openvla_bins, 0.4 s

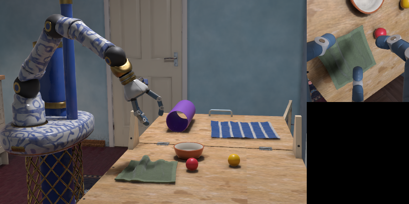R -10 56 1425, 49 86 12, 46 -15 -87, 64, tips 0 -45 146, 33 19 146, -33 19 146. Camera 484, -2 -98 -18

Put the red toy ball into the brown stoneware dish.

177 168 97 136 169 112 115 128 125 129 139 135 131 117 135 131
